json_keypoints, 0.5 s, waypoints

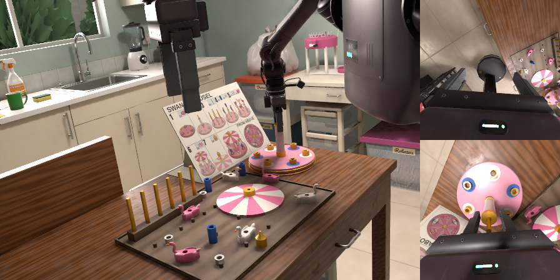R 152 -698 143, 0 0 -100, 5 100 0, 45. L 444 159 478, 0 0 -100, 21 -98 0, 110. Base. Camera 423 702 586, -1 -95 -31, -99 6 -13
{"right": {"points": [152.1, -698.0, 263.3, 150.4, -730.8, 143.4, 153.4, -666.0, 143.2]}, "left": {"points": [444.6, 158.6, 597.7, 457.8, 95.4, 477.5, 430.7, 222.6, 478.0]}, "base": [0.0, 0.0, 0.000]}

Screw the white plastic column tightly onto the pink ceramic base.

{"right": {"points": [151.6, -698.3, 263.2, 150.3, -721.1, 143.2, 152.3, -676.2, 143.1]}, "left": {"points": [444.4, 158.5, 597.8, 457.7, 95.3, 477.6, 430.6, 222.4, 478.1]}, "base": [0.1, 0.0, 0.000]}
